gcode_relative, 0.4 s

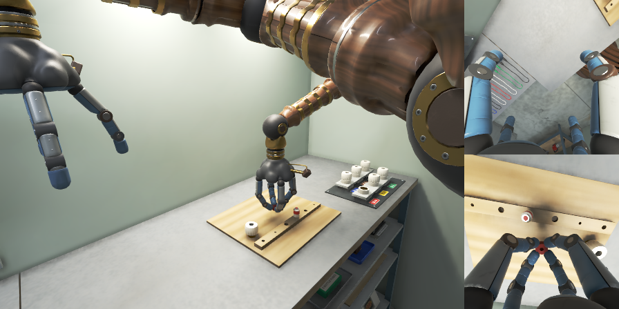R 595 -133 64, -1 0 -100, 55 84 0, 21, tips 0 -20 177, 20 0 177, 0 20 177, -20 0 177. L 578 453 391, 0 0 -100, 0 -100 0, 195, tips 0 110 179, 110 0 179, 0 -110 179, -110 0 179. Base. Camera 95 468 501, 74 -61 -30, -65 -76 -5

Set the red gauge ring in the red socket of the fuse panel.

T1 G91 G1 X-7.2 Y-19.3 Z14.3 A0.0 B0.0 C-1.0 S5.9
T2 G91 G1 X0.2 Y0.4 Z-0.2
